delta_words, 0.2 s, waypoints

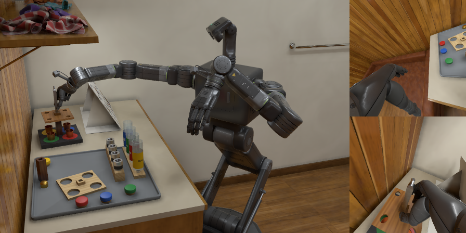R -586 662 1745, -40 90 -19, -47 -2 88, 29, tips 15 16 124, 15 77 125, 6 44 73, -10 41 63, -22 40 56. L 96 530 1216, 0 100 0, 59 0 81, 96, tips 15 12 123, 21 -106 124, 4 -106 125, -13 -107 122, -28 -104 102. Base. Camera 1665, 1 38 93, 100 -1 0

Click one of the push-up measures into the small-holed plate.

R up 3 tipaway 0 close 1t500500500m500500500r500500503l501500503 L right 0 B500500500
